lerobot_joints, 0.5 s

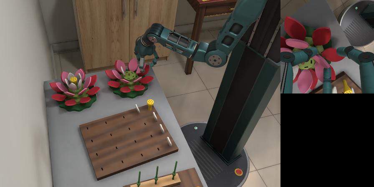R joints 54 6 98 -20 -71 -152, 273 -336 115, -5 2 -100, -14 99 3, 48, tips 0 -32 153, 27 16 152, -29 17 153. Torso joints 779. Base. Camera 913 504 1057, -40 -55 -74, -83 56 3
{"j1.pos": 54.1, "j2.pos": 6.0, "j3.pos": 98.1, "j4.pos": -20.0, "j5.pos": -70.9, "j6.pos": -152.5, "grip.pos": 33, "thumb_x.pos": 0.0, "thumb_y.pos": -31.8, "thumb_z.pos": 152.6, "index_x.pos": 27.0, "index_y.pos": 15.6, "index_z.pos": 152.0, "middle_x.pos": -29.4, "middle_y.pos": 17.0, "middle_z.pos": 152.7, "t1.pos": 779.0, "forward.pos": 0.0, "left.pos": 0.0, "turn_left.pos": 0.0}

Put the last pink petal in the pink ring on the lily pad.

{"j1.pos": 54.0, "j2.pos": 6.5, "j3.pos": 96.0, "j4.pos": -20.2, "j5.pos": -69.9, "j6.pos": -152.0, "grip.pos": 31, "thumb_x.pos": 0.0, "thumb_y.pos": -30.4, "thumb_z.pos": 152.2, "index_x.pos": 26.6, "index_y.pos": 15.2, "index_z.pos": 151.9, "middle_x.pos": -27.7, "middle_y.pos": 15.6, "middle_z.pos": 152.3, "t1.pos": 779.0, "forward.pos": 0.0, "left.pos": 0.0, "turn_left.pos": 0.0}
